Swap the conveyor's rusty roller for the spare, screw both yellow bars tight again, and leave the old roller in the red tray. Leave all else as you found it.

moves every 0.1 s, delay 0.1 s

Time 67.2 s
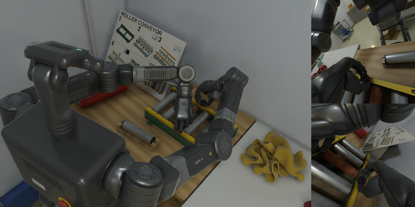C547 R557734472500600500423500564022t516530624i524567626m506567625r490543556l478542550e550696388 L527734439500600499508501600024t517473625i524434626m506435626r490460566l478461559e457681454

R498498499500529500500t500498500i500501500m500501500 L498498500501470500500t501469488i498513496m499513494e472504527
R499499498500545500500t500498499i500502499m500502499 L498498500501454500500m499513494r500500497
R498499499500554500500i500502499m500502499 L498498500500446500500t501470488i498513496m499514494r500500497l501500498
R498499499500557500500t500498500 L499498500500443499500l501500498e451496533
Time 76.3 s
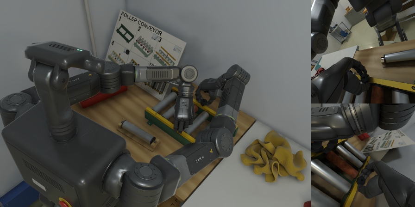C547 R558731472499600500422499562020t515530624i524566625m507563625r490543556l478542551e550693389 L527734439500600499511501599023t515473625i524434626m506436625r490460566l479461559e459679452

Lr500500497l501499497
Li497518494r500500497
L498498500501496500500t503472489l500500498
L498498500501478500500i498518494r500500497l500500498
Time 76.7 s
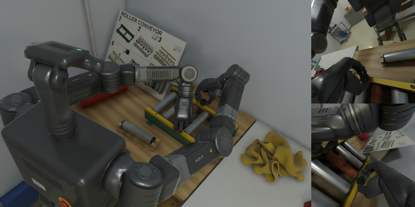C547 R557731472500600500422500562020t515530624i524566625m507563625r490543556l478542551e550693389 L527734440499600499511501599020t515470624i523434625m505437624r490460562l479460555e459679452

L498498500500458500500t503474490i498517494m500511495l500500498
L497498501500444499500t503479493i498514496m500508497r500499497l500499498e445506543
L497498500500440499500t504475491i498516495m500511496r500499497l500499498
L497498500500444499500t505472489i498517494m500512495e456485530
